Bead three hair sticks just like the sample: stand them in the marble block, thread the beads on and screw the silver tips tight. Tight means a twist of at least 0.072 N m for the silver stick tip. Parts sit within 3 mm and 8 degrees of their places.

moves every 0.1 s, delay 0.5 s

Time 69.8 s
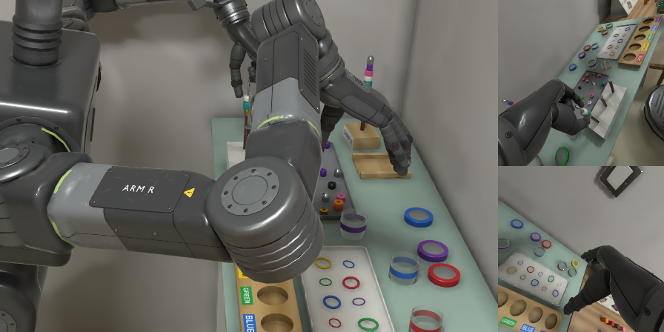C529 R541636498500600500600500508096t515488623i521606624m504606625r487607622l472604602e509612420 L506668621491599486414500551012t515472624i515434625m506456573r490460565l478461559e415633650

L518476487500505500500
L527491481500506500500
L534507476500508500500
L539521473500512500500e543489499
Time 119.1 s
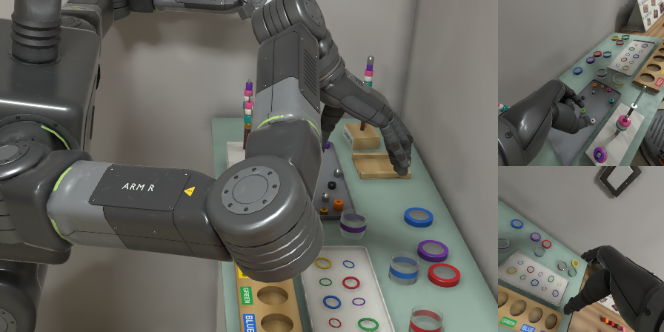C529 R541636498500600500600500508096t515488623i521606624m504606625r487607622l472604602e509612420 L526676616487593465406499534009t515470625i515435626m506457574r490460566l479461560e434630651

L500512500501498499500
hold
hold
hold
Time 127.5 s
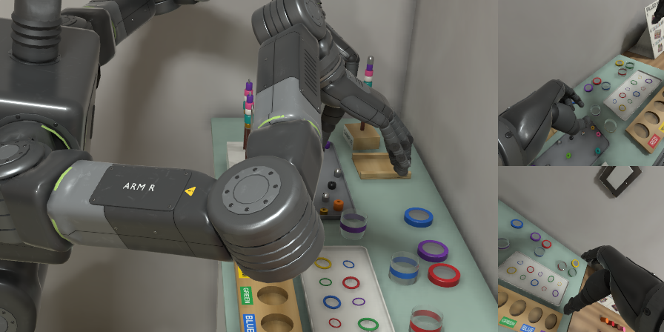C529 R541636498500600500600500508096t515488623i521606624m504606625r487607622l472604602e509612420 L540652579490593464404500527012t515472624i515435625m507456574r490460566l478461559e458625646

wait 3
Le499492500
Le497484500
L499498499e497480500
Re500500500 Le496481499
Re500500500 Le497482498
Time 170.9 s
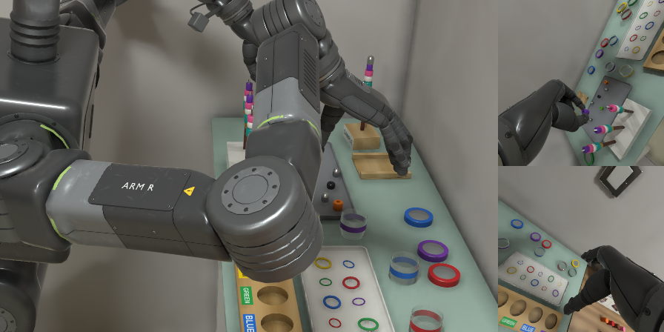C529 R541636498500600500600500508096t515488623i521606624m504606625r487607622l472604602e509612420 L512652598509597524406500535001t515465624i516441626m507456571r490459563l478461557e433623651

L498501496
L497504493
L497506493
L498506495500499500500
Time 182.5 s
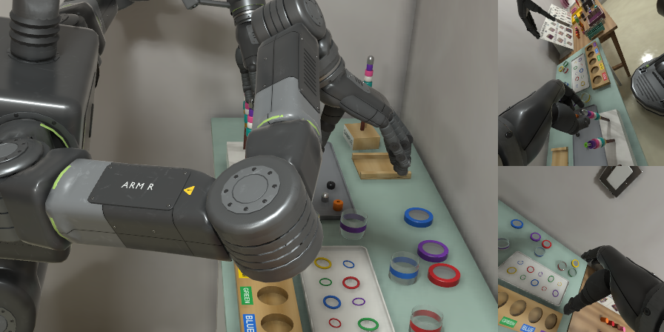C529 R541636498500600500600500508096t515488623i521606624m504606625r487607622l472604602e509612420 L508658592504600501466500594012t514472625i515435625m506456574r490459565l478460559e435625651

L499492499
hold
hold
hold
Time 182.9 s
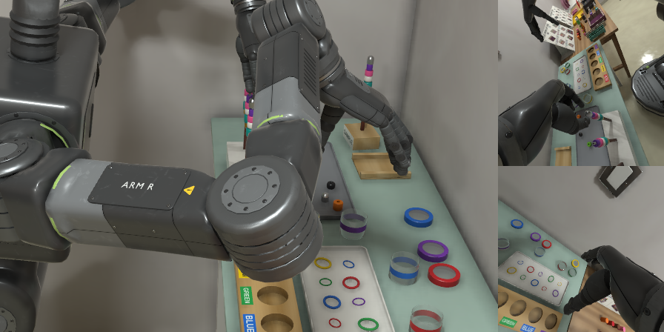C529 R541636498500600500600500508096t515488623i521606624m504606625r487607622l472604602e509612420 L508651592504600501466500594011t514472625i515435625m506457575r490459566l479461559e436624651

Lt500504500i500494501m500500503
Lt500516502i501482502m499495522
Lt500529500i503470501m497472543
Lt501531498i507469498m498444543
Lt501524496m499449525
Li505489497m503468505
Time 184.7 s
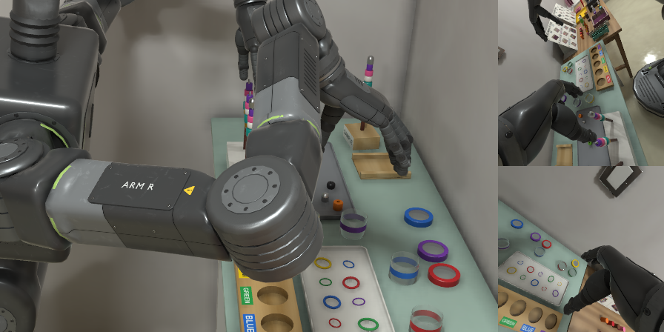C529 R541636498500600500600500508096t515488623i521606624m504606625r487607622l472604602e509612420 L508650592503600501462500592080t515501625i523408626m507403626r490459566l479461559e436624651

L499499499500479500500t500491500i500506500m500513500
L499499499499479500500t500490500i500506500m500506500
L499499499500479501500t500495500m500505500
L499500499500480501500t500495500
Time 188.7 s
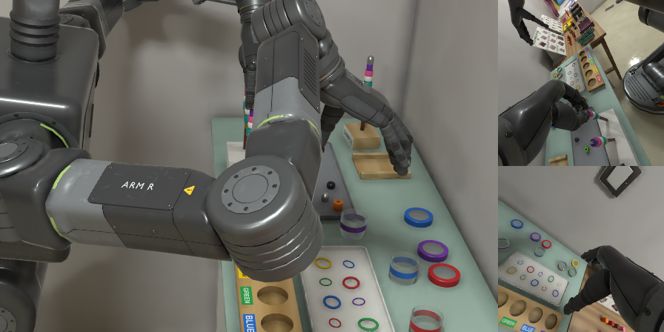C529 R541636498500600500600500508096t515488623i521606624m504606625r487607622l472604602e509612420 L508658592500600500491500600005t516463624i523445625m506442626r490460559l479461554e443624650

L498499499501454500500t500503500i500497500m500497500
L498498499500446500500t499504500i500495500m500496500r500500502l500500502
L498498499500443499500i500495500r500500503l500500503
L499498499500444499500t499502500r500500504
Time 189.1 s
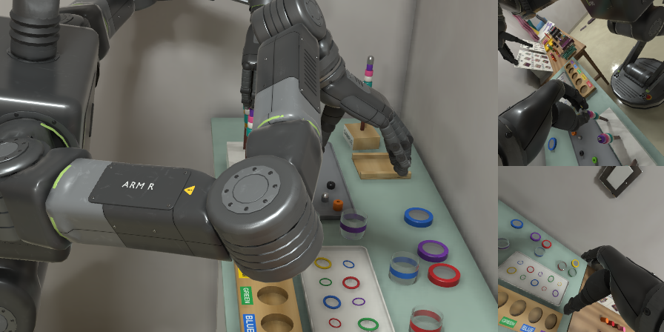C529 R541636498500600500600500508096t515488623i521606624m504606625r487607622l472604602e509612420 L508658592500600500503500600008t517465624i524444625m506441625r490459560l479461554e444624650

L499499498500445500500r500500502
L499499498500446500500r500500502l500500502
L500499498500446500500
Re501500500 L500499498500446500500e533489498
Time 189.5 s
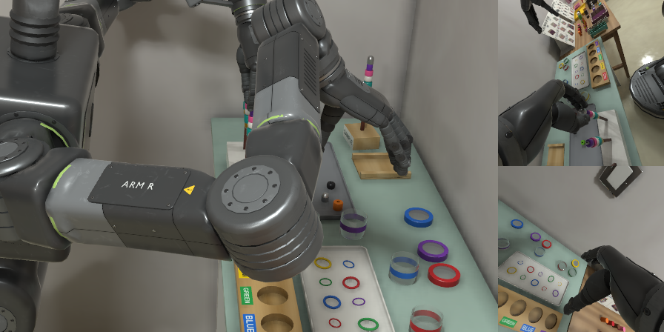C529 R541636498500600500600500508096t515488623i521606624m504606625r487607622l472604602e509612420 L508658592499600501445499583016t516469624i524439625m506437625r490460562l478461556e430627651

L500499498500445500500l501500501
L500499499501443500500r500500501e562478489
L500499498501441501500
Re500500499 L501499498501441501500e567467474
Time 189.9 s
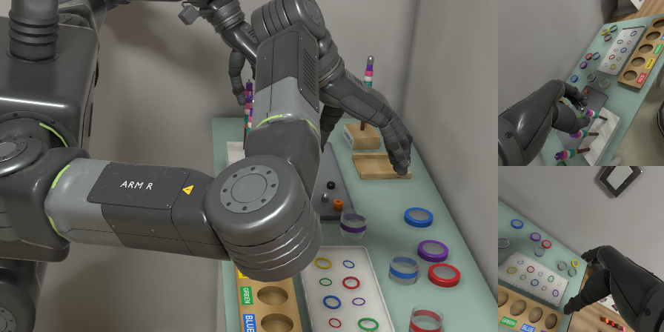C529 R541636498500600500600500508096t515488623i521606624m504606625r487607622l472604602e509612420 L507658592499600500403499524019t516470624i524436625m506436625r491460565l478461559e430627651

L500499498501441501500e557458468
L500498500502442501500t499497500i500502500m500503500e542451468
L499498500502451501500t499495500i500504500m500505500e529458471
L498498500501463501500t500495500m500505500e518471478
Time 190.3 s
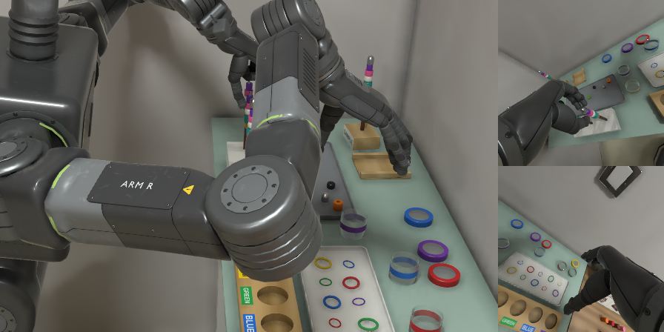C529 R541636498500600500600500508096t515488623i521606624m504606625r487607622l472604602e509612420 L507658592500600499413499451019t516470624i524436625m506436625r491460566l479461560e451619648

L498499500500479501500t500495500i500504500m500505500
Lt500495500i500504500m500505500
L499499500t500497500i500504500m500505500
Lt500497499i499500500m500501499
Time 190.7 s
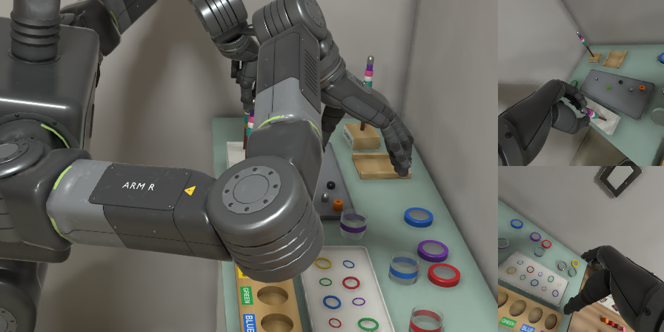C529 R541636497500600500600500508096t515488623i521606624m504606625r487607622l472604602e509612420 L508658592501600499472499404016t515469624i524437625m506437625r491460566l479461560e468603637

Lt501492497i499501499m500502498r500500499l500500499
Lt501488495i499503498m500504497r500500497l500500497
L499499499500507500500i499506498e496495500
L499499499500517500500t501490497m500505498r499500497l501500497
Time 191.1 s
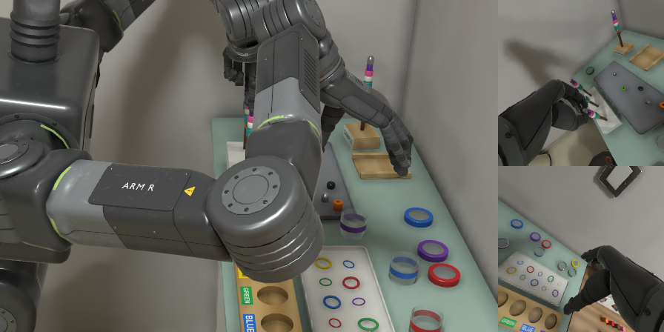C529 R541636497500600500600500508096t515488623i521606624m504606625r487607622l472604602e509612420 L508658592500600500497500400007t515464625i524442625m506443626r491460566l479461560e471600634

L498499500500532500500r499500497
L498499500500545500500r500500497l501500498e469513522
L498499500500554499500t500490497r500500497l500500498
L498499500500557499500
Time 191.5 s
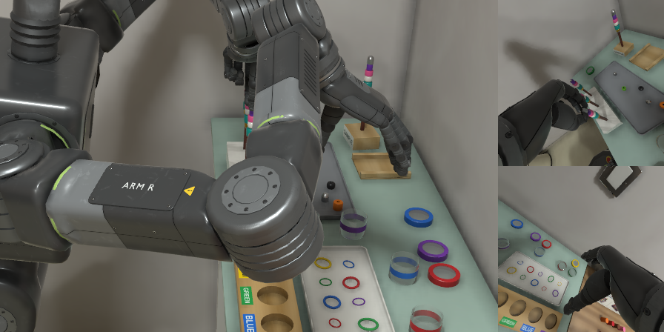C529 R541636497500600500600500508096t515488623i521606624m504606625r487607622l472604602e509612420 L508658592500600499497499400005t515462624i524441625m506443625r491460564l479461558e470600634

L499499500500558500500r500499497l500500498
L499499501500557500500
L499499500500557499500
L499499500499556499500r500499498l500499499
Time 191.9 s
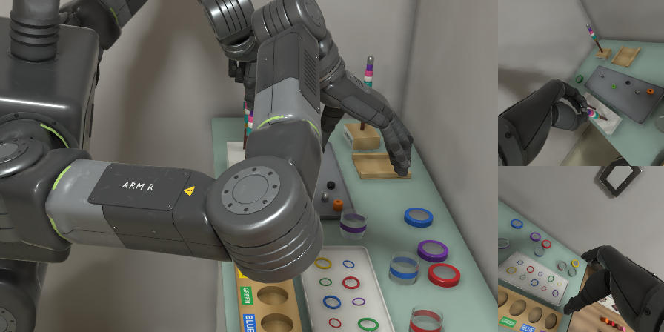C529 R541636497500600500600500508096t515488623i521606624m504606625r487607622l472604602e509612420 L508658592499600500452499412005t516463624i524441625m506444625r490460561l479461555e459604641

L499499500499554499500
L500498500499552500500
L500498500499553500500t499490497r499499499l500499499
L500499499499553500500
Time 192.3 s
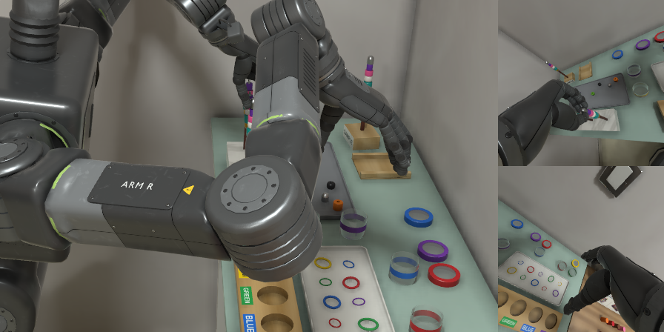C529 R541636498500600500600500508096t515488623i521606624m504606625r487607622l472604602e509612420 L508658592499600500404499472005t516463624i524441625m506444625r490459558l479460553e437620651

L500499499499554499500
Re501500500 L500499499500556499500e525483498
L500499500500554499500
L500498499500545500500
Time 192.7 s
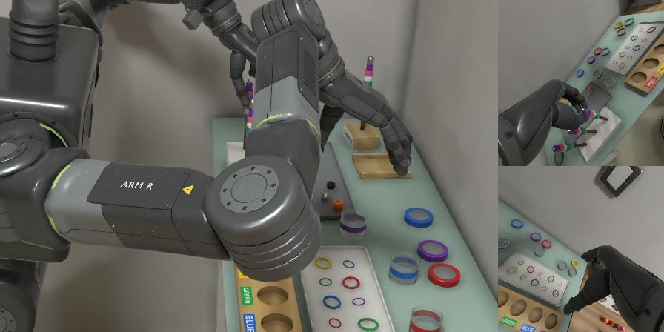C529 R541636498500600500600500508096t515488623i521606624m504606625r487607622l472604602e509612420 L507658592499600501410499543005t516463624i524441625m506444625r490458556l478459552e428627651

L500499499499531500500t500493498i499503499m500503499
L499498499500518500500t500498500i500501500m500501500
L499499499500505500500t500501500i500499500m500499500
L498499499501490500500t500501500i500499500m500498500
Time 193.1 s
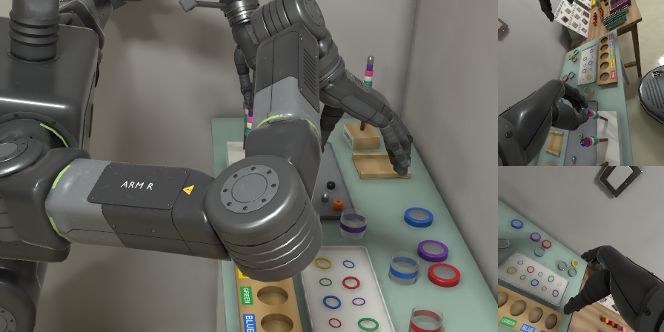C529 R541636498500600500600500508096t515488623i521606624m504606625r487607622l472604602e509612420 L508658593500600501462499593005t515463624i524442625m506444625r490458556l478459551e436622651

L498499499501475500500t500502500i500498500m500498500
L498498499501459500500t500502500i500497500m500497500
L499499499500449500500t500505500i500495500m500494500r500501502l500501501
L499499499500445499500i500497500m500495500r500502506l501503503
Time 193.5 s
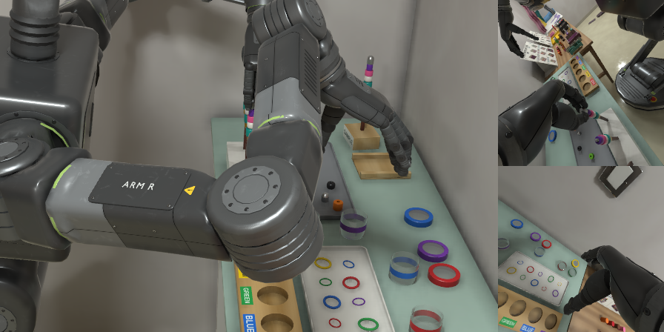C529 R541636498500600500600500508096t515488623i521606624m504606625r487607622l472604602e509612420 L508658593500600500499500600007t516464625i524441626m507443625r490458556l478459551e443619650

L499499498500446499500i500499500r500501505l501502505
L499498498500446500500l501501503
L499498498500448500500r500500502l500500502
L499499498500448500500r500500502l500500502
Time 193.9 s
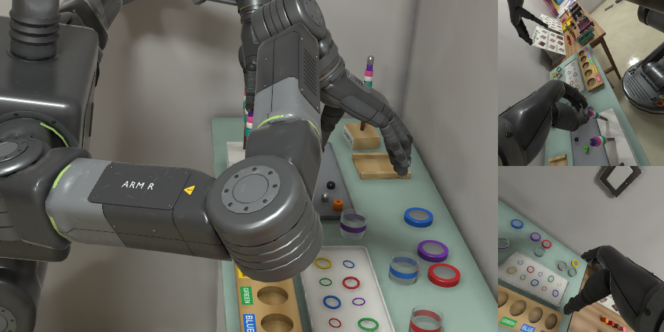C529 R541636498500600500600500508096t515488623i521606624m504606625r487607622l472604602e509612420 L508658593499600501461499592012t516466625i524438625m507440625r490458556l478459551e433624651

Re501500500 L499499498500446500500r500500502e527478498
L500499498500445500500r500500502l501500502
L501498498501443500500r500500502l501500502e554456487
L500500498501443500500r500500502
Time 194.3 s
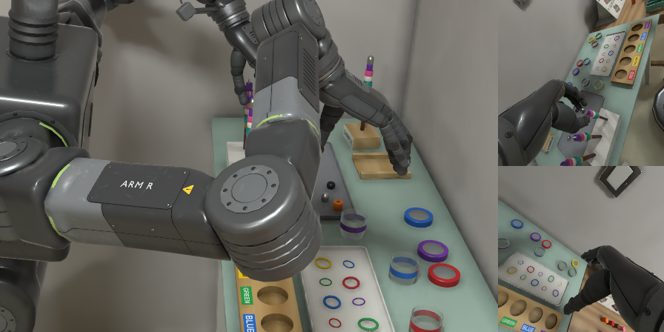C529 R541636498500600500600500508096t515488623i521606624m504606625r487607622l472604602e509612420 L507658592499600501409499542019t515470625i524436625m507436625r490459561l479461555e428627651

L500499499501442500500e561454471
L500498498501442501500l500500501e557455466
L500499498501443502500t499497500i500502500m500502500e547451461
L499498499501450501500t499494500i500505500m500505500e533459465
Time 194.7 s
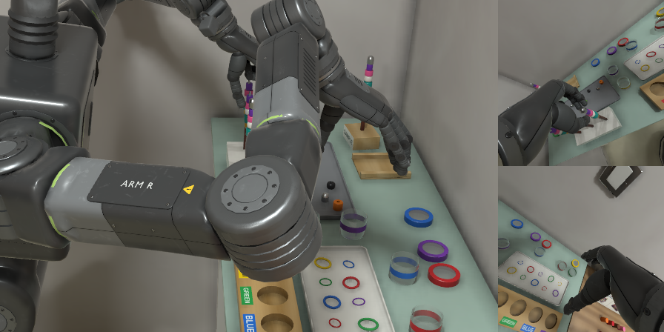C529 R541635498500600500600500508096t515488623i521606624m504606625r487607622l472604602e509612420 L507658592499600500402499481019t516470625i524436625m507436625r490459564l478461558e436620651

L499498500501462501500i500505500m500505500
L499498500500477501500t500494500i500506500m500506500
L499499500t500494500i500506500m500506500
L499499500500498500500t500498499i500501499m500501499
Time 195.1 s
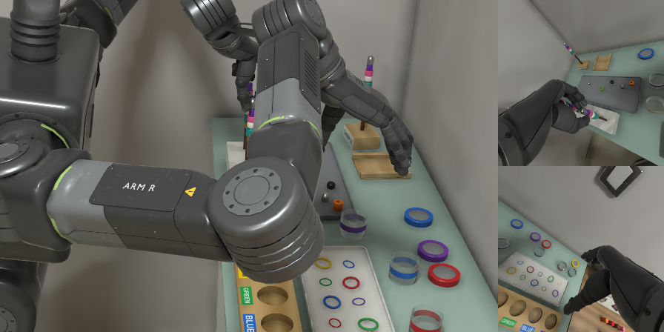C529 R541636498500600500600500508096t515488623i521606624m504606625r487607622l472604602e509612421 L508658592500600499443499418019t516470625i524436625m507436625r490459565l479461559e458604642

Lt501493497i499502499m500502498l500499499
Lt501488495i498503498m499504497r500500497l501499498
Lt502487495i498506498m499506497l501500497
L499499500500501500500t501489497r500500497l501500497
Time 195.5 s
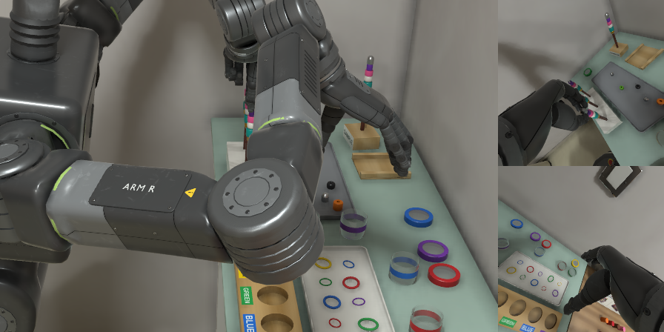C529 R541636497500600500600500508096t515488623i521606624m504606625r487607622l472604602e509612421 L508658592500600499495499400008t515465625i524442626m507441626r490459566l479461560e468593632

L499499500500509500500r500500497
L498499500500520500500l501500498
L498499499500535500500t502489496m500505498r500500497l500500498e478508517
L498499499500547500500
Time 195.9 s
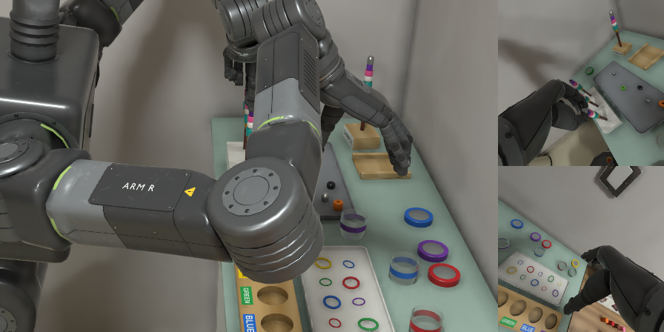C529 R541636497500600500600500508096t515488623i521606624m504606625r487607622l472604602e509612420 L508658592500600500495500400006t515462624i524442625m506442625r490459564l479461558e469593632

L498499500500554499500r500499497l500500498
L499499501500556499500
L499499501500556500500t501489497r500499498l500499498e443547531
L499499500500555500500
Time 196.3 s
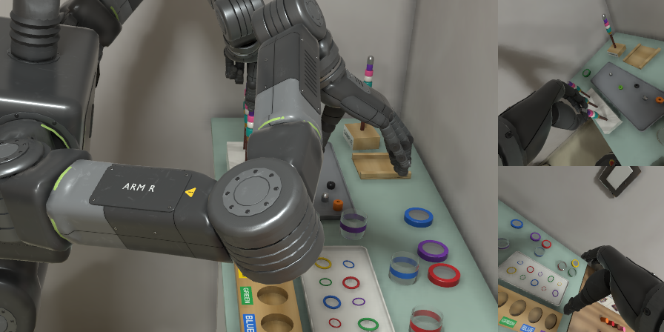C529 R541636497500600500600500508096t515488623i521606624m504606625r487607622l472604602e509612420 L508658592499600500478500403005t514463624i523442625m506442625r490459561l479461555e464595635

L499499499499555499500
L499499500499553499500r500499499l500499499
L499499500500553499500
L500499500500552500500
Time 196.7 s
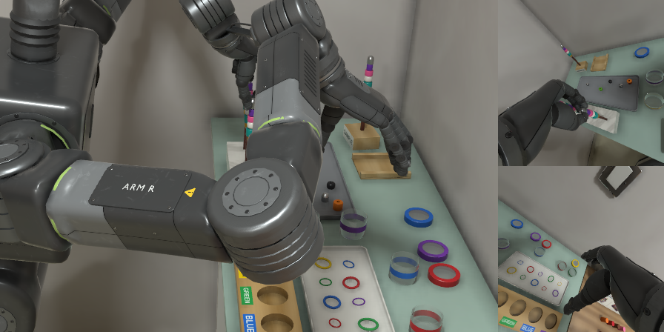C529 R541636498500600500600500508096t515488623i521606624m504606625r487607622l472604602e509612420 L507658592499600500419499442005t515462624i523442625m506442625r490459558l479461553e445609647

L500499500499552500500
L500498500499553500500
L500498500499555499500
L501499499500556499500
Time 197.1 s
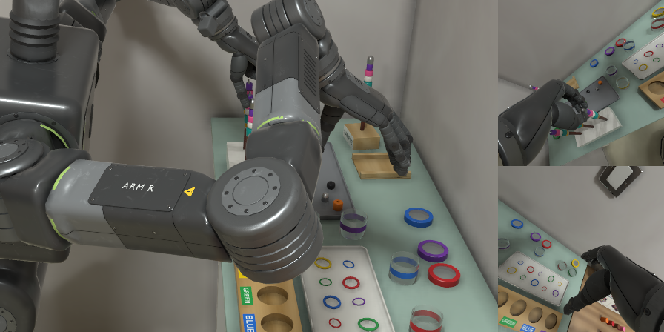C529 R541636498500600500600500508096t515488623i521606624m504606625r487607622l472604602e509612420 L507658592499600501401499511005t515462624i523442625m506442625r490458557l478459551e429626651

L501499499500554499500
L500498498500544500500t500489496r499499499l500499500e531477494
L499498499499532500500t500493498i499504499m500503499r500499500
L499498499500518500500t500498500i500501500m500501500r500501500l500501500
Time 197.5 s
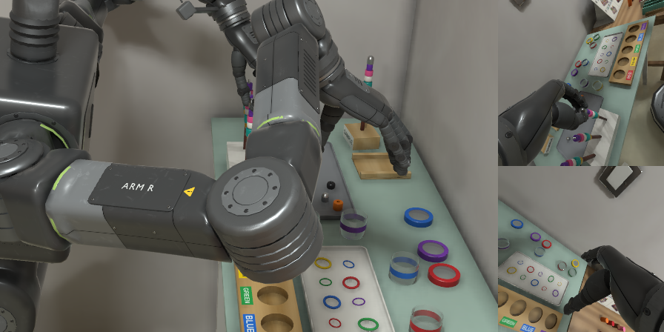C529 R541636498500600500600500508096t515488623i521606624m504606625r487607622l472604602e509612420 L507658592499600501432499573005t515462625i523442625m506442625r490458556l478459551e430626651

L498499499500505500500t500501500i500499500m500499500r500501500l500501500
L499499499501490500500t500501500i500498500m500499500
L499499500500475500500t500502500i500498500m500498500
L499499499501459500500t500502500i500497500m500497500
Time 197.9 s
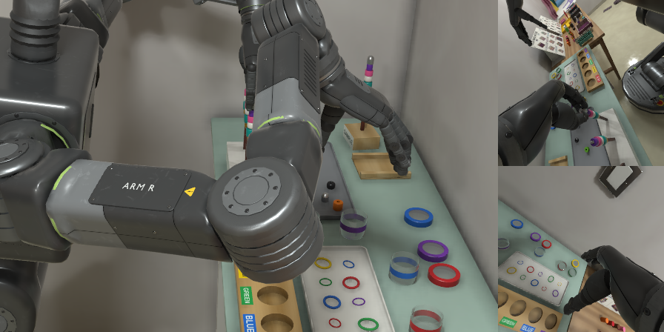C529 R541636498500600500600500508096t515488623i521606624m504606625r487607622l472604602e509612420 L508658592500600500491500600005t514462624i523442625m506442625r490457556l478458551e441618650

L498499499500449500500t501506500i500495500m500495500r500500502l501500501
L498499498500445499500i500497500m500497500r500501504l501501505
L498498499500446499500l501501504
L499498498500446500500r500501506
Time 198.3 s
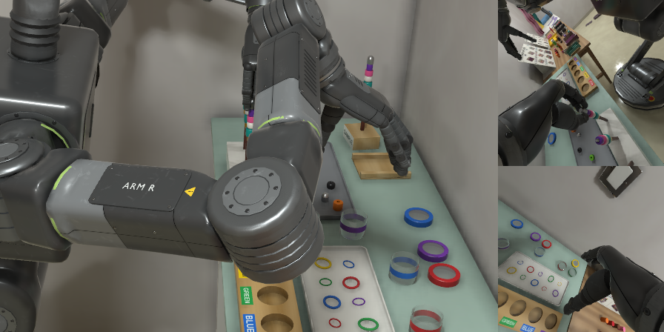C529 R541636498500600500600500508096t515488623i521606624m504606625r487607622l472604602e509612420 L508658593500600500492500600009t514465625i524440626m506440626r490458556l478459551e440619650

L499499498500447500500l501502503
L500499498500447500500r500501504
L500499498500448500500r500500502l501501502e524477497
L500499498500448500500r500500502l500500501
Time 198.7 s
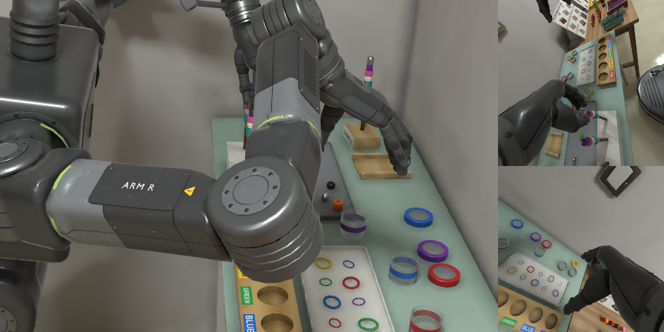C529 R541636498500600500600500508096t515488623i521606624m504606625r487607622l472604602e509612420 L507659593500600500439499579018t515469625i524436626m506436626r490458558l478460553e430626651

L500498498501446501500e548452488
L500500498501445501500l500499501
L500499499501444500500
L500499499501444500500l500499501e555457469
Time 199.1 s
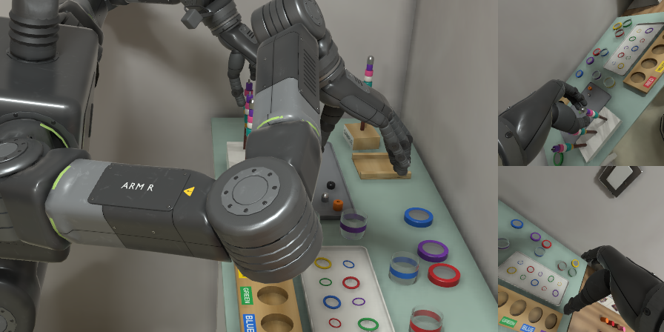C529 R541636497500600500600500508096t515488623i521606624m504606625r487607622l472604602e509612420 L507658592499600500401499511019t515471625i524436626m506436626r490460564l479462557e431624651

L500499499501442501500t500498500i500502500m500501500e552460464
L499498499501448501500t500493500i500506500m500505500e540466466
L499499499501459501500i500506500m500505500e526472472
L499499500500474501500t500493500i500507500m500506500e512479481
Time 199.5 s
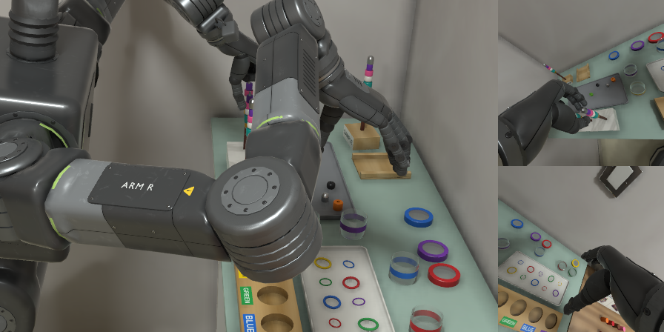C529 R541636498500600500600500508096t515488623i521606624m504606625r487607622l472604602e509612421 L507658592499600499414499449019t515471625i524436626m506436626r490460566l479462558e445611648

L499499500500488501500m500506500
L498499500t500497499i500503499m500501499
Lt501492497i499504498m500502498r500500499
Lt501487496i499505498m500503498r500500497l501500497
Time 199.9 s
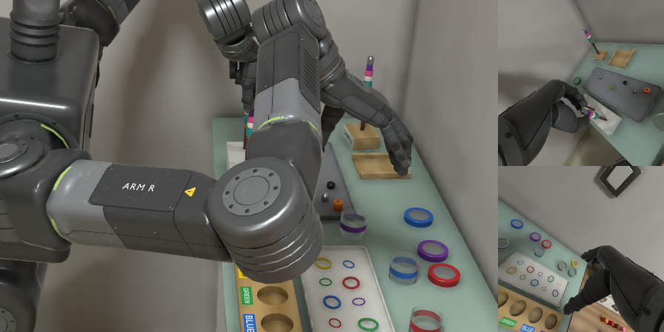C529 R541636497500600500600500508096t515488623i521606624m504606625r487607622l472604602e509612421 L508659592500600499470500404015t515468625i524438626m506438626r490460566l478461559e464596636

Lt502486495i498507497m500505497
Lm500505498r500500497
L499499499500507500500r500500497l501500498
L499498499500517500500t501488496l501500498
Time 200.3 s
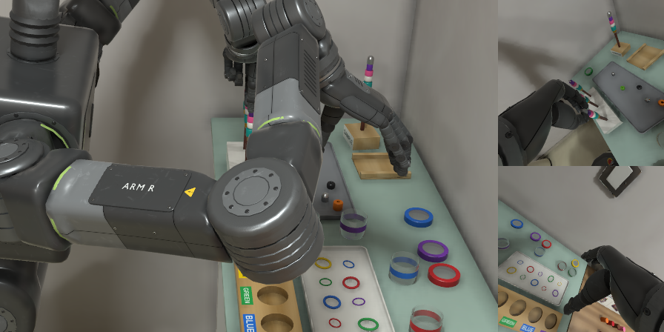C529 R541636497500600500600500508096t515488623i521606624m504606625r487607622l472604602e509612420 L508658592500600500493500400008t515465625i524443626m506442626r490460566l478461559e467591631

L499498500500532500500r500500497l500500498
L498499500500545499500
L498499500500553499500r500499497l500500498e455529535
L498498500499554500500
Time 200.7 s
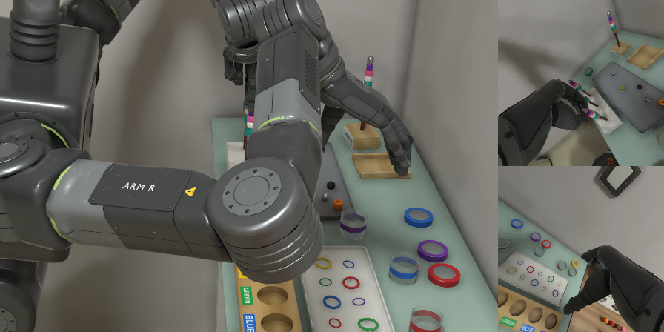C529 R541636497500600500600500508096t515488623i521606624m504606625r487607622l472604602e509612420 L508659592500600500492500400005t515463624i524443626m506442625r490460563l479461556e467591631

L499498500500555500500
L499498500500554500500r499499498l500499499
L499499500500554499500
L499498500500553499500
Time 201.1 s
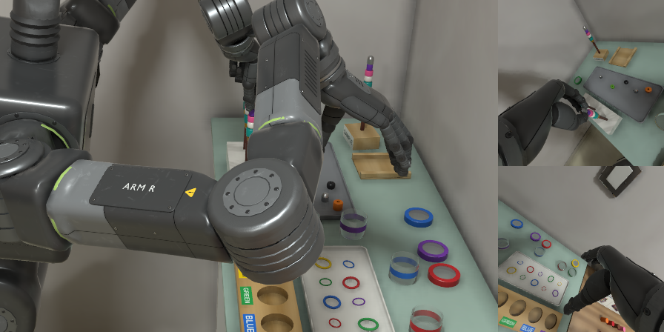C529 R541636497500600500600500508096t515488623i521606624m504606625r487607622l472604602e509612420 L508659592500600500448500415005t515463624i524443625m506442625r490460559l479461554e456598641

L499498500499552499500t502489497r500498499l500499499
L499498500499552500500
L500499500499552500500
L500499500499554500500
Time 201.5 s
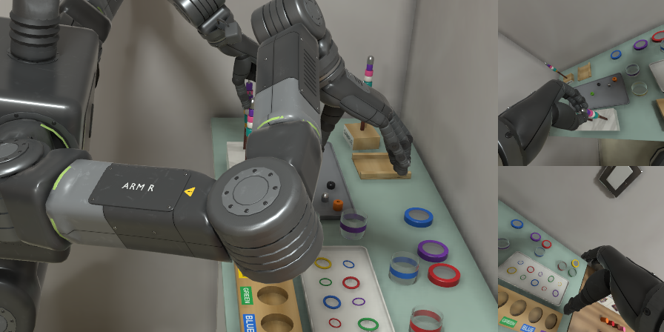C529 R541636498500600500600500508096t515488623i521606624m504606625r487607622l472604602e509612420 L507659592499600500407499463005t515463624i524443625m506442625r490459557l479460553e441612649

L500498499499555499500
L500498499500556499500
L500499499500556499500e532473495
L500499499500548500500
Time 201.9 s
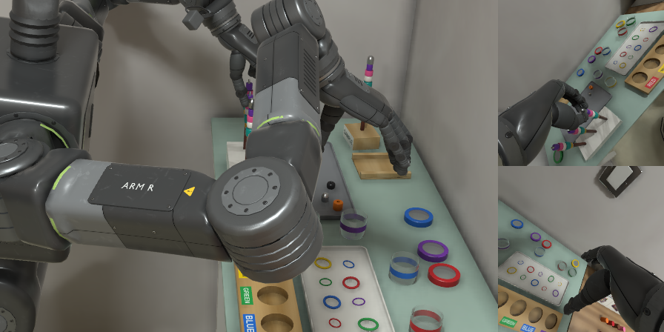C529 R541636498500600500600500508096t515488623i521606624m504606625r487607622l472604602e509612420 L507659592499600501406499533005t515463625i524443625m506443625r490457556l478459551e428627651

L500498499499536500500t502490497i499506498m500504498
L499499499500522500500t501496499i500502499m500502499
Lt500501500i500499500m500499500
L499498499500494500500i500499500
